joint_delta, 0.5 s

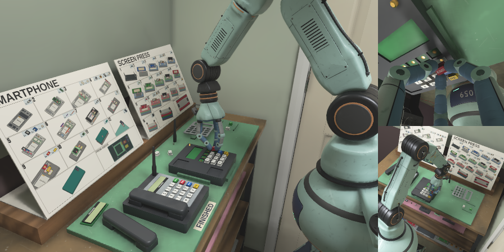R joints 18 25 116 12 48 129, 349 -89 66, -21 19 -96, -90 -41 12, 13, tips 0 -14 147, 12 7 147, -14 8 147. Torso joints 282. Base. Camera 159 755 526, 29 -86 -41, -95 -32 2

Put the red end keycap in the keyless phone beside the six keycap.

R504519483500512505487t500503499i498499499m503498498 B500500500
